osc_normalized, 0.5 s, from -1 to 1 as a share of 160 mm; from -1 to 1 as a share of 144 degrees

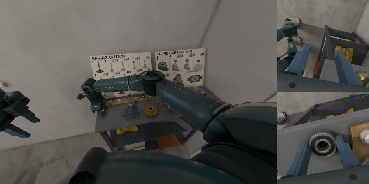R 513 49 16, 0 1 -100, 98 -19 0, 46. L 395 260 196, -1 0 -100, 98 -19 -1, 46. Base. Camera 106 -32 505, 68 -28 -68, -39 -92 0

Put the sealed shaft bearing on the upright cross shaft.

[-0.044, -0.104, 0.422, 0.000, 0.000, 0.000, 0.42, 0.000, 0.000, 0.000, 0.000, 0.000, 0.000, 0.17, 0.000, 0.000, 0.000]
